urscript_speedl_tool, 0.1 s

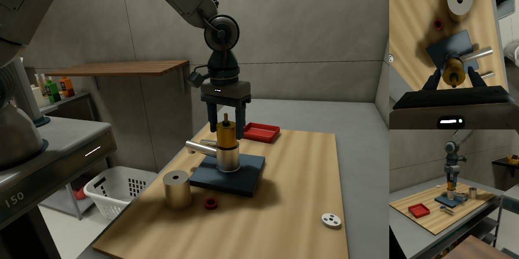R 53 254 556, -1 100 0, -73 -1 68, 67. Base. Camera 392, -4 40 91, 100 10 0

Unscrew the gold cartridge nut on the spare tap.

speedl(in_tool([-0.006, -0.003, 0.032, 0.00, 0.00, 0.00]), a=5)
rq_move(100)
set_base([0.000, 0.000, 0.00])
